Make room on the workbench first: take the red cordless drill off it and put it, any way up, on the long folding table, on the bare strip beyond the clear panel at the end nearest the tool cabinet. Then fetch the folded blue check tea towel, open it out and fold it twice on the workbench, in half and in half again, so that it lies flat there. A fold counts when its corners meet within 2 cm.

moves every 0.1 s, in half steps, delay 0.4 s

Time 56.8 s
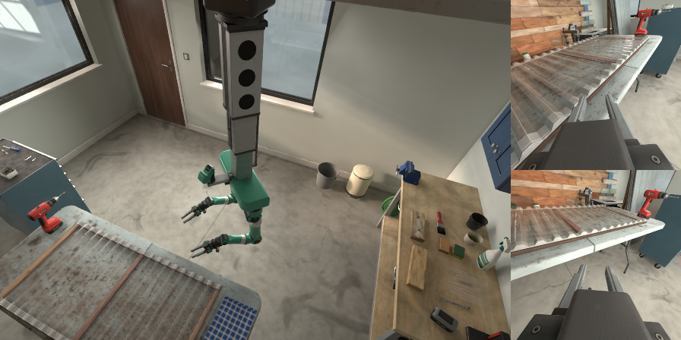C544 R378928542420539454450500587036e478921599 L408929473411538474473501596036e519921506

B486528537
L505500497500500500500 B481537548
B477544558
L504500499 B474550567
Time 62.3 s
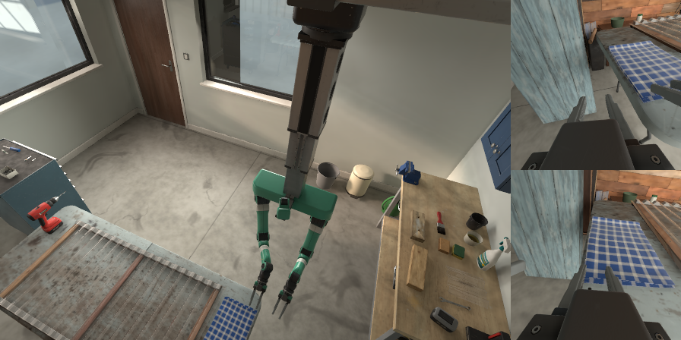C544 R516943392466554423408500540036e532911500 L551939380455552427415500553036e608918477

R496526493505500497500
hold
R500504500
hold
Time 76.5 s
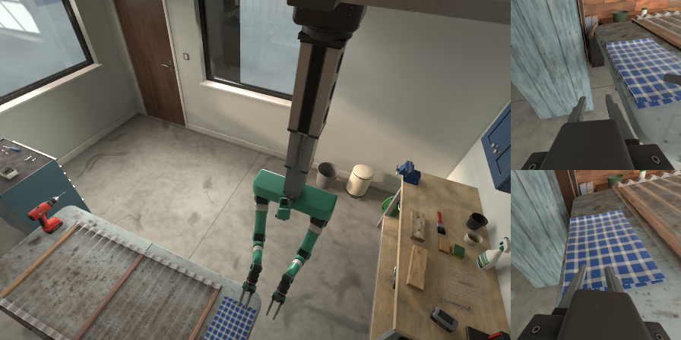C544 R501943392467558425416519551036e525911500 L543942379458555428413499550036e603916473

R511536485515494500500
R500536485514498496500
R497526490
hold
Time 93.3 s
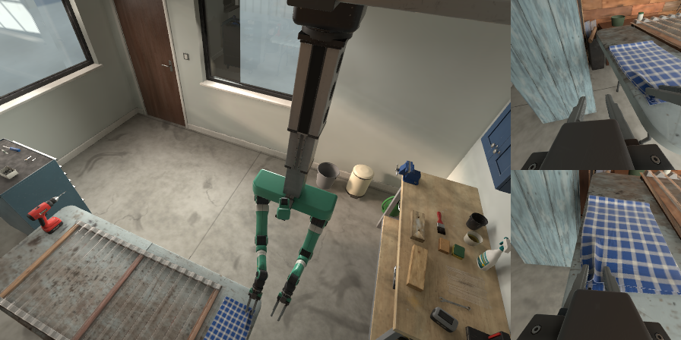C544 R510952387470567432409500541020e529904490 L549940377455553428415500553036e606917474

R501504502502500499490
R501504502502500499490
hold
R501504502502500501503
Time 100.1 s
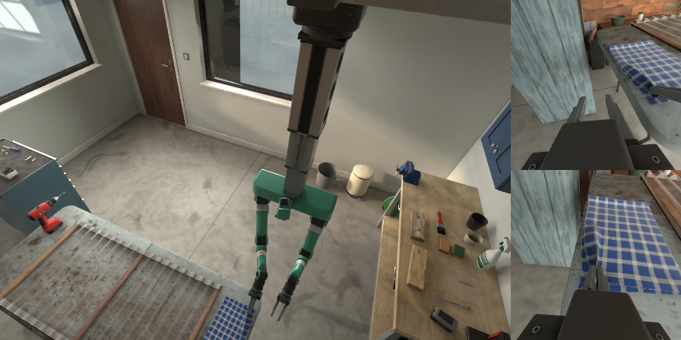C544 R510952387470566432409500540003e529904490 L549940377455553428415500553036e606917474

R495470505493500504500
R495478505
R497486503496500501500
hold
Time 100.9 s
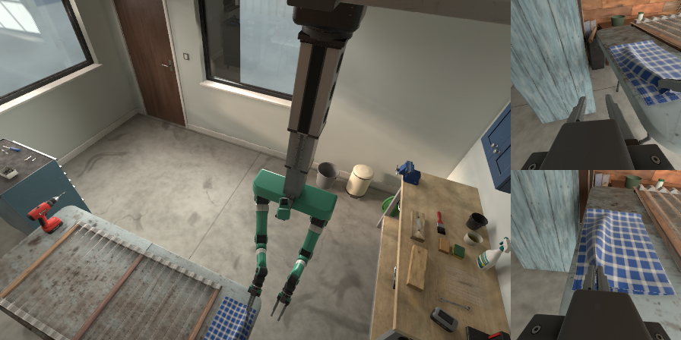C544 R508945389468562428409500540003e528908494 L549940377455553428415500553036e606917474

R489496505497504495500 L493500504500500500508
R476492512491508490500 L486500508500498500500
R458484521487514483500 L474502513
R447480526484516477500 L465502515498496501500
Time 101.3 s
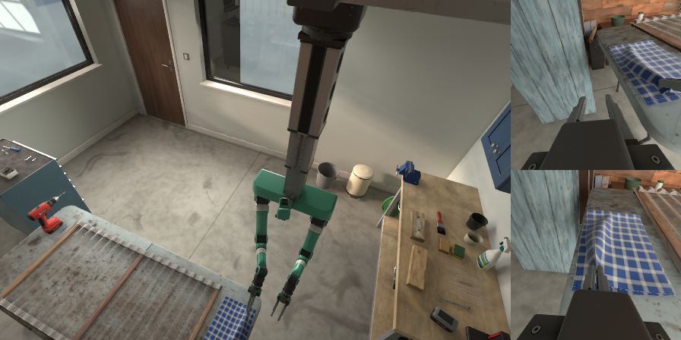C544 R508945389468561428409500540003e528908495 L549940377455553428415500553036e606917474

R438476531481518474500 L461502516498496501500
R434476532478520473500 L459502519498494501500
R432476534478522471500 L459502519
R434476534478522471500 L460502521501494502500
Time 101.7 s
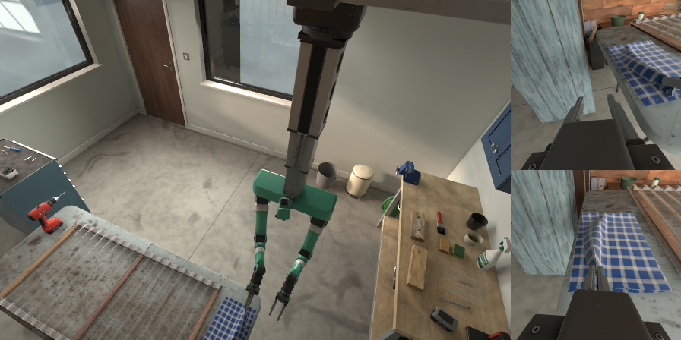C544 R504943391468560426411507545003e527909497 L547940379456553427415500552044e606917474

R434474534478522471500 L459502519
R434474534478520473500 L459502519498494501500
R432474534480520472500 L457502519
R432476534480520472500 L457502519498496501500
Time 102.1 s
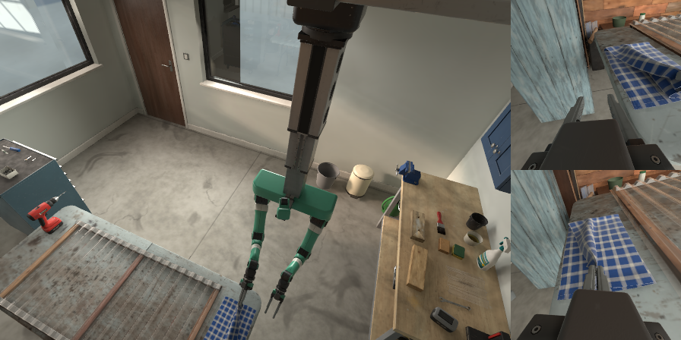C544 R493939396469556423419527552003e523912503 L540940381458552426413500549044e603917475

R432476534480522472500 L457500519501496502500
R432476534478522473500 L459502519500494500500
R434474534478522473500 L460502521500494500500
R432474534478520473500 L460502521
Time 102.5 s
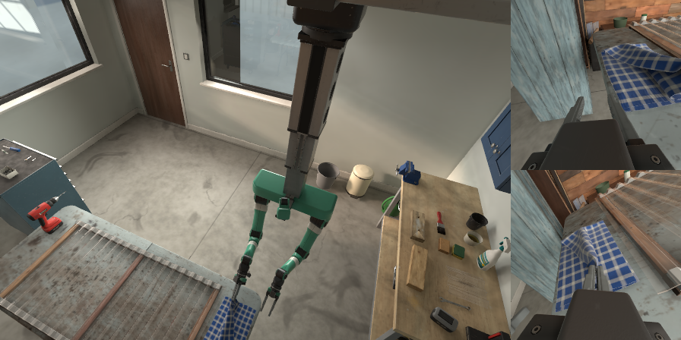C544 R481935403469551420433548557003e519915509 L533941385460551424412500547044e599916476

R432474534478520473500 L459502519498496501500
R432476534478520473500 L459502519498496501500
R434474534478520473500 L459502519498496501500
R438476533481520474500 L461500518499496502500
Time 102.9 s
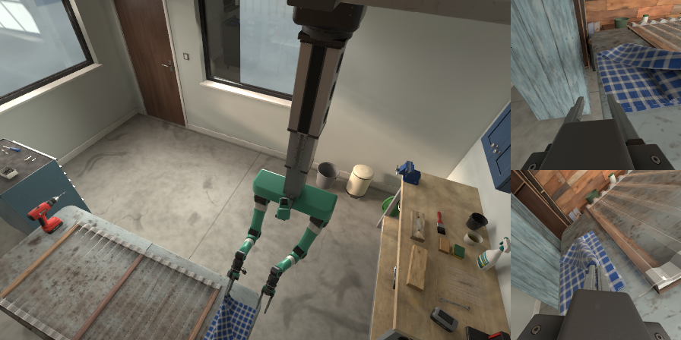C544 R470931408467547418449564557003e516916512 L526941388462551423410500544044e595915476

R447480528484518477500 L469502514500496500500
R458484521487514483500 L476500510
R474490513 L486500508500498500500
hold
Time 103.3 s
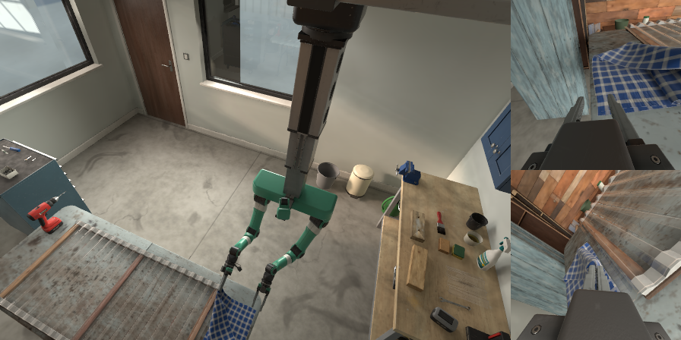C544 R461927413465543417464576554003e514916514 L520941391464550422409500542044e592913476

hold
R500500500499500498500 L500500500
hold
hold
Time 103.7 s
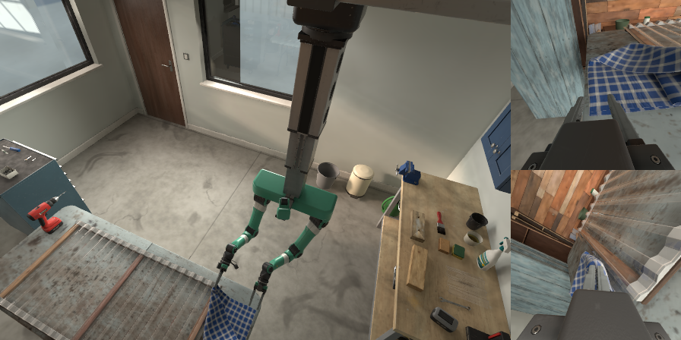C544 R454925416463540416475583551003e512916516 L516941393465550421409500540044e588912476

hold
hold
L495508495505500497500
L489516490511500495500
L481526484517500494500
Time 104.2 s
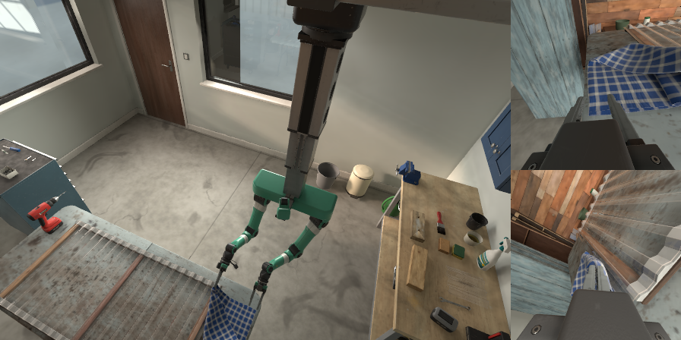C544 R454925416463541416476583551003e511916516 L516941393465550421408500540044e588912476

L478530481519500493500
L478532481518500491500
L481532484518500491500
L487532489
L493530496
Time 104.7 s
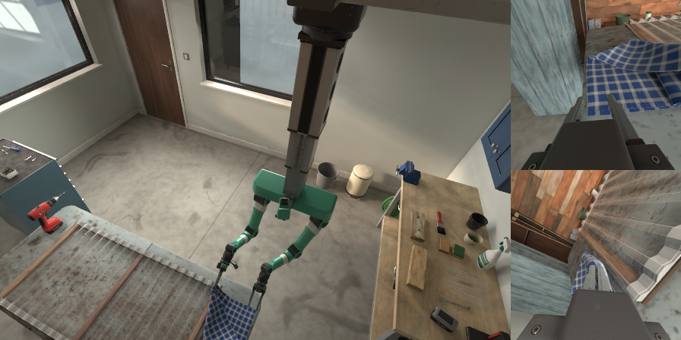C544 R454925417463541416476583551003e511916516 L515944392466554423408500540044e586910474

L498522499504500499500
hold
hold
hold
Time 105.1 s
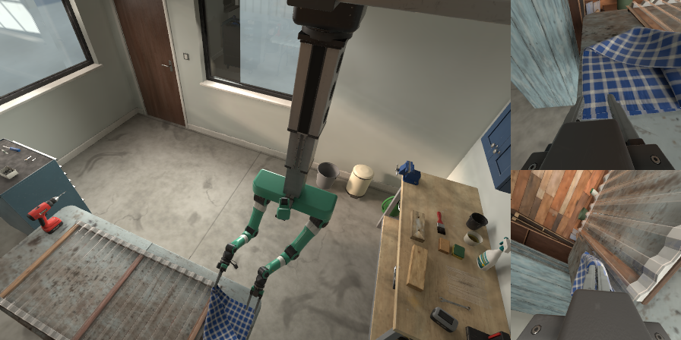C544 R454925416463540416476583551003e511916516 L512949389469563429408500540044e580904468

hold
hold
L500502500
L500504500
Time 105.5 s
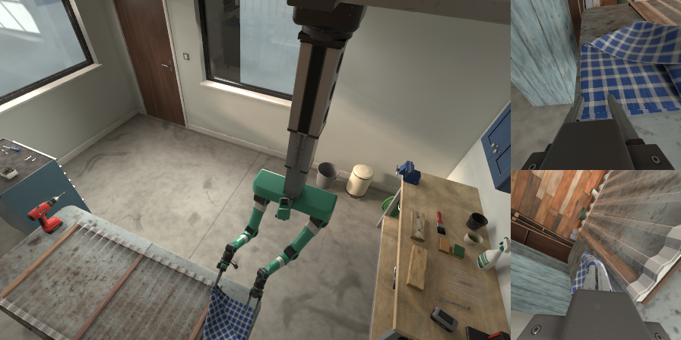C544 R454925416463541416476583551003e511916516 L511951388469564430408500540044e579903468

L500508500
L500508500
L500508500
L501508502
L501510502
L501510502
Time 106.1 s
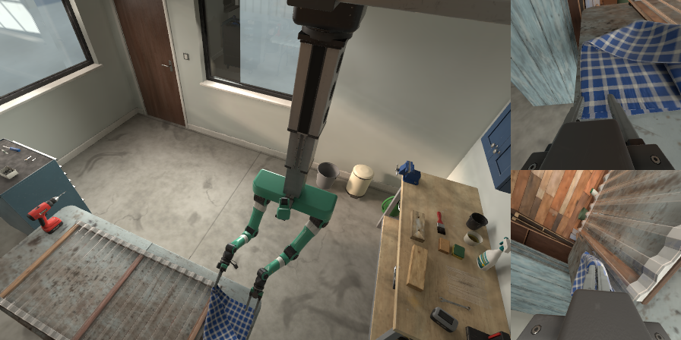C544 R454925416463541416476583551003e511916516 L511952388469564430408500540044e579903467

L500500500500500500500
hold
hold
hold
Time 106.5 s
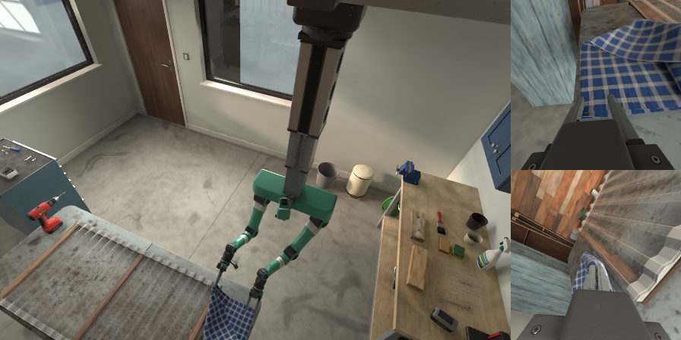C544 R454925416463540416476583551003e511916516 L511953388469564430408500540044e579903467

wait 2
L501502502
L501504502
L501504502502500499490
L500504500502500499490
L501504502502500499490
hold
L501504502500500500494
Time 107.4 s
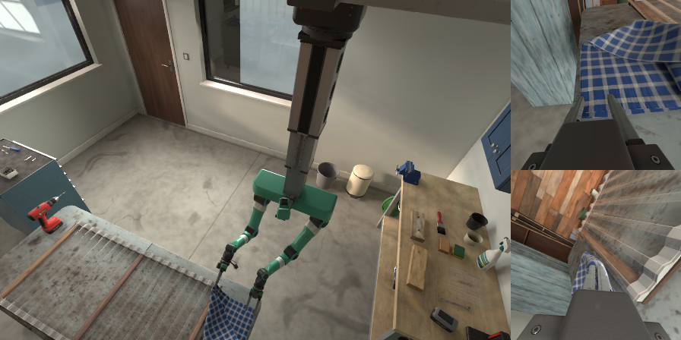C544 R454925416463540416476583551003e511916516 L511953388469564429408500540044e579903468

hold
hold
hold
L501504502502500499492
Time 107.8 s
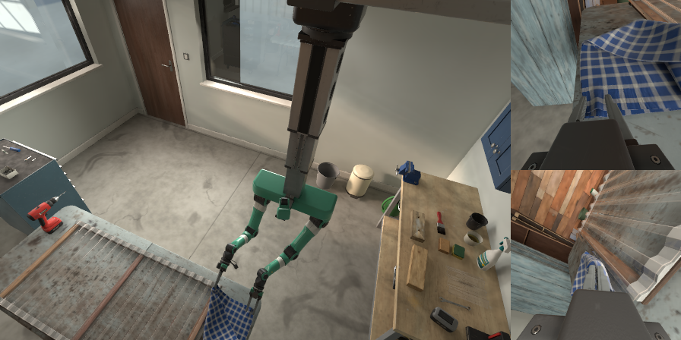C544 R454925416463540416476583551003e511916516 L511953388469564430408500540035e579903467

hold
L501504502502500499494
hold
L501504502500500500494
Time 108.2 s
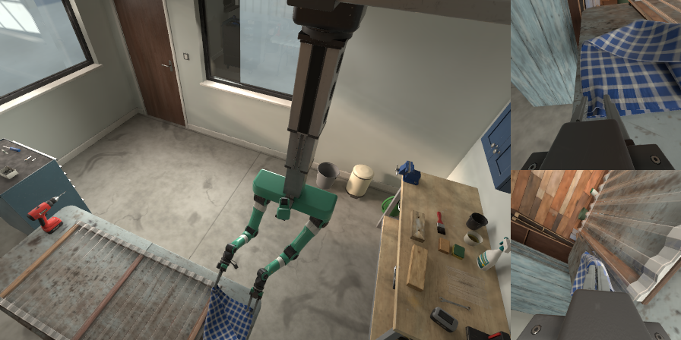C544 R454925416463540416476583551003e511916516 L511953388469564429408500540021e579903468

hold
L501504502500502500495
L501504502502502499495
hold
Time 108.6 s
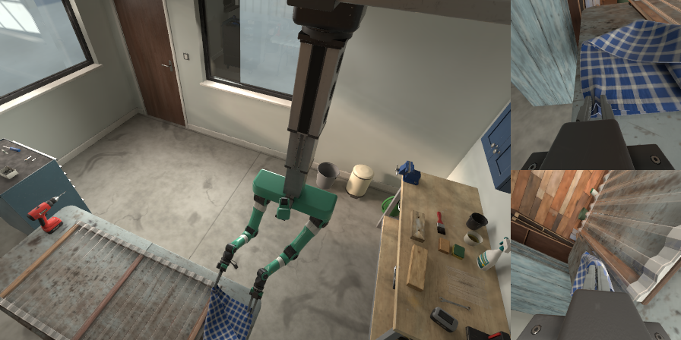C544 R454925416463540416476583551003e511916516 L511953388469564430408500540011e579903467

hold
hold
hold
hold
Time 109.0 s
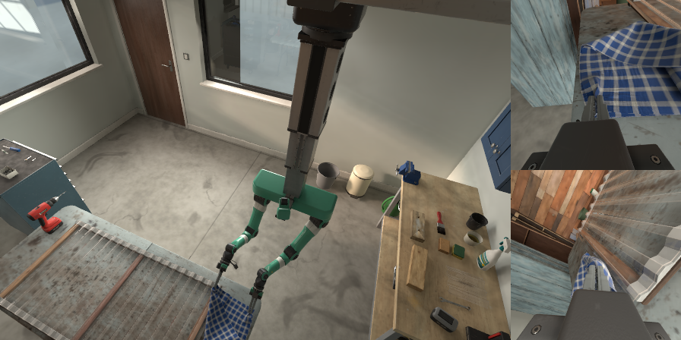C544 R454925416463540416476583551003e511916516 L511953388469564430409500541004e579903468

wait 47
L502502501
L505492503498498501500
L505480503494500502500
L505470505492500502500
L503464503491500504500
L505466505491500504500
L503468505491500504500
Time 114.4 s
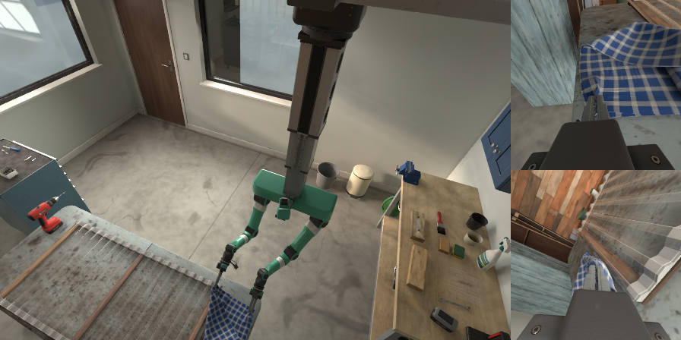C544 R454925416463541416476583551003e511916516 L512952389469563429409500540004e579904468

L503478503
L502488501
hold
hold
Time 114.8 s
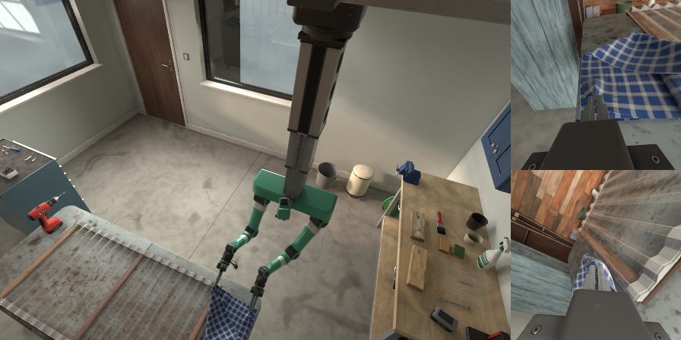C544 R454925416463541416476583551003e511916516 L512947389467560427409500541004e581906470

hold
hold
L498516499504500499500
L495530495509498496500
L492542494511498495500
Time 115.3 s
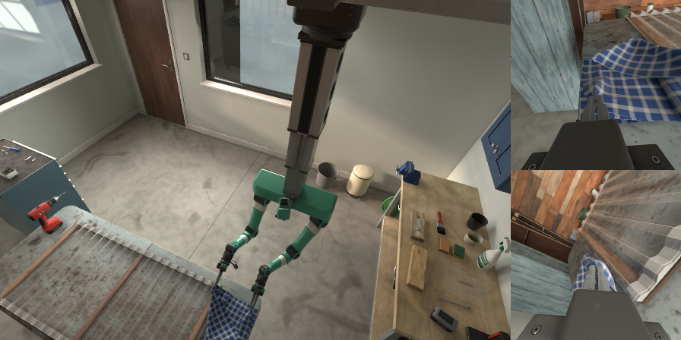C544 R454925416463541416476583551003e511916516 L513945390467558426409500541004e582907471

L492542494513498495508
L495532495
hold
hold
L500502500500500500512
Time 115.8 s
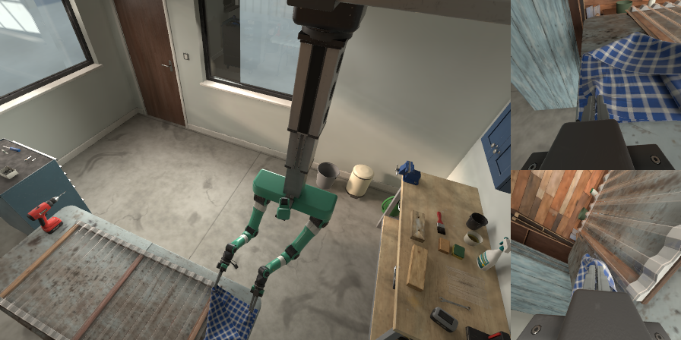C544 R454925417463541416476583551003e511916516 L512948389468561427408500540004e581905469

hold
L500502500500500500514
hold
hold
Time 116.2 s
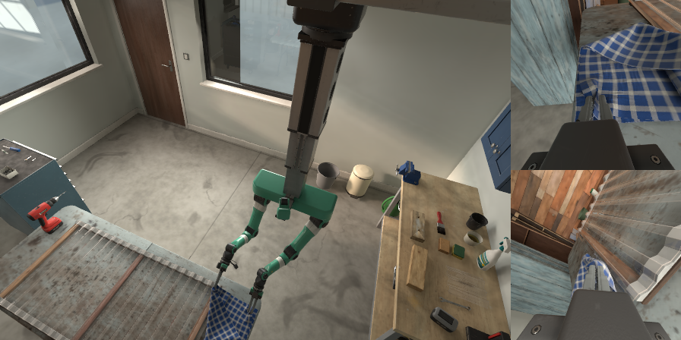C544 R454925416463541416476583551003e511916516 L511952388470564430408500540019e578903467

hold
hold
hold
hold
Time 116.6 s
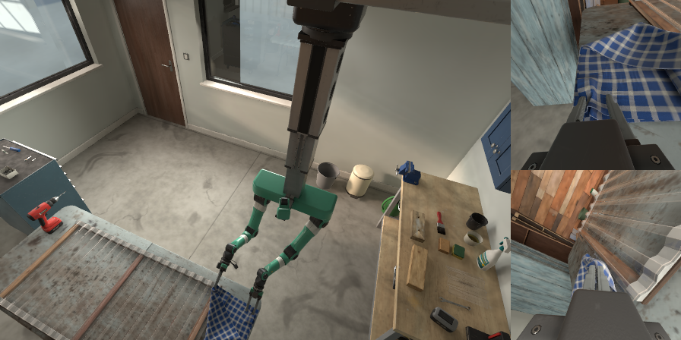C544 R454925416463541416476583551003e511916516 L511953388469564430408500540038e578903467

hold
L500498500
L500492500
L501484502
L507474504493500504500
L513466509487500505500
L514466515483500506500
L511470518485500506500
L505480513
hold
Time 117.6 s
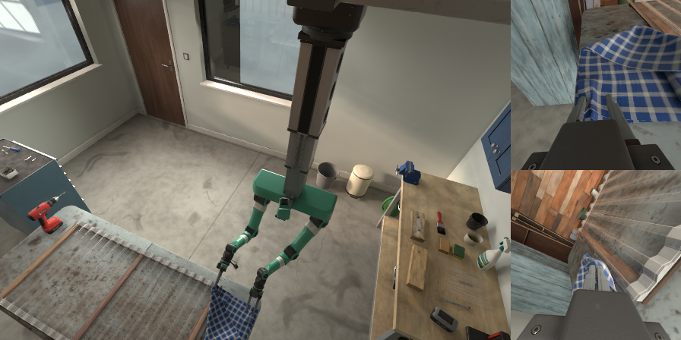C544 R454925416463540416476583551003e511916516 L512950389469563429408500540038e580905469

hold
hold
hold
L503502495502500499524
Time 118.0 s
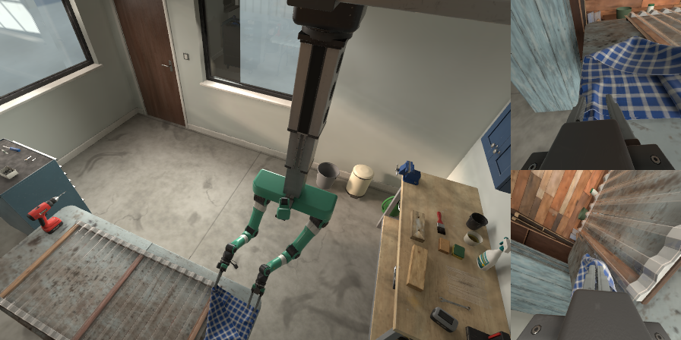C544 R454925417463541416476583551003e511916516 L513946391467557424408500540038e583908473

L506506492504500499500
L509508487506500498500
L509508487507502496500
L509510487507502496500
L508512490507502496500
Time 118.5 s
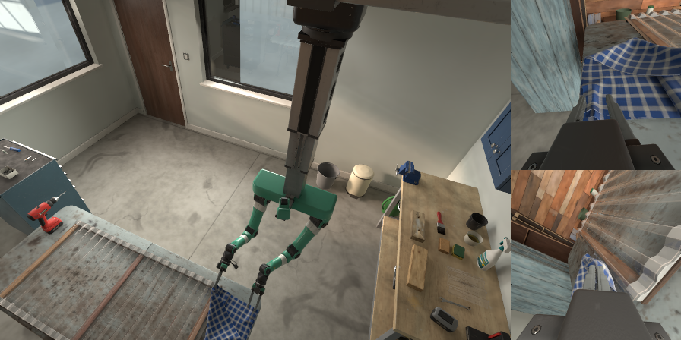C544 R454925417463541416476583551003e511916516 L514945391467556424408500540042e584909473

L508516492507500496500
L505520495507500496500
L503522497
L501522498506500498500
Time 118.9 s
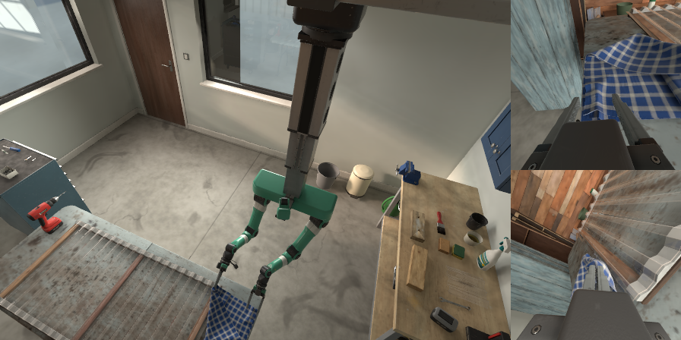C544 R454925416463541416476583551003e511916516 L515947389468560427409500541062e584908470

hold
L500508500
hold
L500502500500500500492
